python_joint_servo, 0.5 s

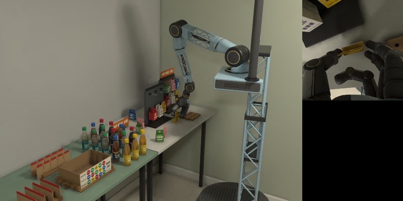R joints 17 68 -11 125 145 36 -40, 524 -192 857, 33 5 -94, -57 -79 -24, 61, tips 0 -40 176, 30 43 178, 0 44 178, -30 -25 119. Torso joints 783. Base. Camera -191 2467 1901, 32 -90 -31, -94 -33 0
arm.servo_j([0.304, 1.191, -0.194, 2.176, 2.533, 0.626, -0.694])
arm.gripper.move(0.061)
arm.move_thumb(0.000, -0.040, 0.176)
arm.move_index(0.030, 0.043, 0.178)
arm.move_middle(0.000, 0.044, 0.178)
arm.move_ring(-0.030, -0.025, 0.119)
torso.move(0.783)
base.move(0.000, 0.000, 0.000)

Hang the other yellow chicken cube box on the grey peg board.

arm.servo_j([0.367, 1.321, -0.195, 2.226, 2.636, 1.077, -0.808])
arm.move_ring(-0.030, -0.026, 0.119)
